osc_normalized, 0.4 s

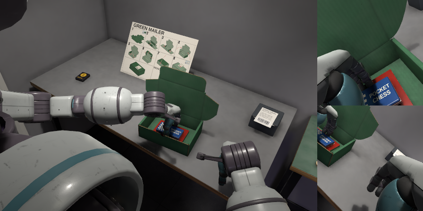R 535 -250 142, 0 0 -100, 97 25 0, 60, tips 21 17 153, 30 98 154, 6 98 154. L 672 57 46, -1 -1 -100, -99 -14 1, 53, tips 21 -20 153, 30 -93 155, 6 -93 155. Base. Camera -34 -365 900, 62 43 -66, 58 -81 2

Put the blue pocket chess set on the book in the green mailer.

[0.000, 0.000, 0.000, 0.000, 0.000, 0.000, -0.02, 0.000, 0.000, 0.000, 0.000, 0.000, 0.000, 0.000, 0.000, 0.000, 0.004, 0.001, -0.055, 0.000, 0.000, 0.000, 0.37, 0.000, 0.000, 0.000, 0.000, 0.000, 0.000, 0.000, 0.000, 0.000, 0.000, 0.000, 0.000]
